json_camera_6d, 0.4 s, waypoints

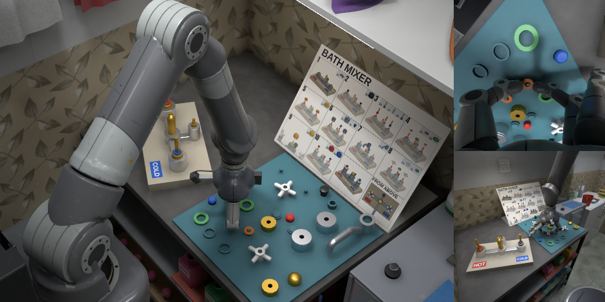R 16 158 1716, 0 71 70, 4 -70 71, 17, tips 0 -24 157, 30 119 162, 0 16 159, -30 117 163. Base. Camera 1343, 0 -71 -71
{"arm": {"position": [0.016, 0.158, 1.716], "rotation": [-0.999, -0.029, 0.025, 0.038, -0.702, 0.711], "gripper": 0.017, "thumb": [0.000, -0.024, 0.157], "index": [0.030, 0.119, 0.162], "middle": [0.000, 0.016, 0.159], "ring": [-0.030, 0.117, 0.163]}, "base": [0.000, 0.000, 0.000]}

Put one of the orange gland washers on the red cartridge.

{"arm": {"position": [0.002, 0.106, 1.703], "rotation": [-0.999, -0.028, 0.025, 0.037, -0.702, 0.711], "gripper": 0.002, "thumb": [0.000, -0.020, 0.157], "index": [0.030, 0.109, 0.170], "middle": [0.000, 0.011, 0.158], "ring": [-0.030, 0.104, 0.172]}, "base": [0.000, 0.000, -0.001]}
